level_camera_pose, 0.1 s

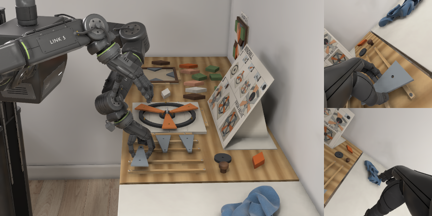R -76 466 1125, 0 100 0, 99 0 -15, 81, tips 13 -10 103, 18 89 104, 3 90 105, -11 90 102, -24 88 86. L -60 738 1289, 0 100 0, -100 0 -2, 30, tips 12 -17 105, 20 -60 106, 5 -58 105, -8 -33 51, -18 -33 46. Base. Camera 787, 0 41 91, 100 -1 0
R481617531500600500599500485081t500500500i500500500m500500500r500500500l500500500 L485685572500600500400500498030t500500500i500500500m500500500r500500500l500500500 B500500500

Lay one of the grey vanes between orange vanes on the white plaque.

L486678585500600500401500513015t501485497i499509498m500506498r500500498l500500498
